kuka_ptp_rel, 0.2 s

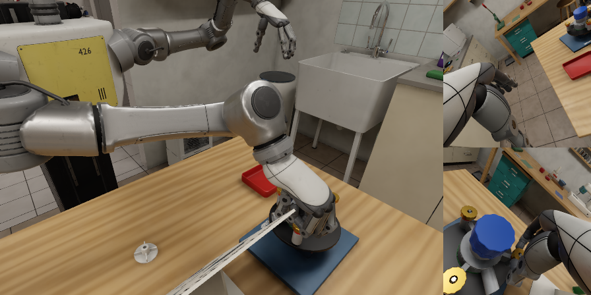R joints 89 21 -81 71 57 -70 75, 800 56 107, 0 -1 -100, 100 -1 0, 8, tips 17 34 122, 18 68 123, 7 47 73, -11 44 64. L joints -7 86 45 128 89 -92 34, 443 508 292, 0 0 -100, -100 0 0, 104, tips 9 10 133, 25 -112 135, 6 -113 135, -11 -113 131. Torso joints 631. Base. Camera 899 -278 477, -55 65 -53, 76 65 0

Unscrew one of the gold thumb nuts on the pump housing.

R: PTP_REL {A1 -1.45, A2 2.86, A3 2.58, A4 0.34, A5 7.21, A6 10.04, A7 -23.34}
R: GRIP(0.0)
R: SET_middle({middle_x 0.0, middle_y -0.1, middle_z -2.7})
R: SET_ring({ring_x 0.0, ring_y 1.0, ring_z -2.5})
L: PTP_REL {A1 -0.03, A2 -0.07, A3 -0.03, A4 -0.11, A5 -0.04, A6 0.03, A7 -0.14}
